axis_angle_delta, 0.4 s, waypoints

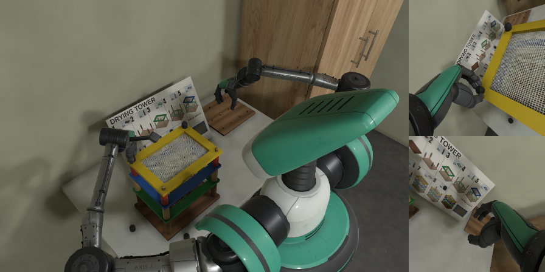R 510 -303 265, -4 1 -100, 100 2 -4, 46, tips 15 16 125, 24 77 125, 6 77 125, -10 41 66, -22 39 60. L 513 146 299, 0 0 -100, -79 62 0, 18, tips 15 -30 124, 24 -64 125, 6 -63 125, -10 -43 56, -22 -42 51. Base. Camera -162 498 1139, 49 -50 -71, -70 -71 2

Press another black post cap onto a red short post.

right position: 0.0 0.0 0.0; rotation: -0.32 0.94 -0.11 0.2; gripper: 4.6; thumb: 0.0 -0.1 -0.1; index: 0.0 0.0 0.0; middle: 0.0 0.0 0.0; ring: 0.0 0.0 0.0; little: 0.0 -0.1 0.0
left position: -2.1 0.8 3.5; rotation: 0.08 -0.29 -0.95 6.1; gripper: 3.7; thumb: 0.0 0.9 0.0; index: 0.0 -0.8 0.0; middle: 0.0 -0.9 0.0; ring: 0.0 0.2 0.8; little: 0.1 0.2 0.6
base: 0.1 0.0 0.0
